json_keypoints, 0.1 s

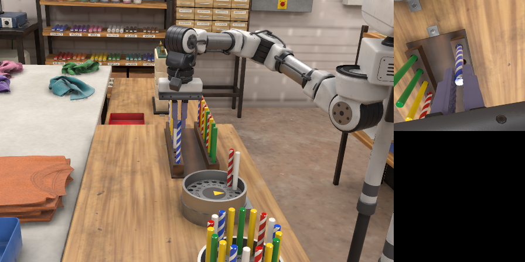R 696 74 153, 0 -1 -100, 95 31 0, 10. Base. Camera 463 1104 555, 16 -91 -37, -98 -19 4
{"arm": {"points": [695.6, 75.4, 273.1, 681.0, 69.6, 153.1, 710.0, 79.1, 153.0]}, "base": [0.0, 0.0, 0.000]}

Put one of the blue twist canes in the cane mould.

{"arm": {"points": [689.1, 81.0, 311.9, 679.2, 76.7, 191.9, 698.6, 83.1, 191.9]}, "base": [0.0, -0.1, 0.000]}
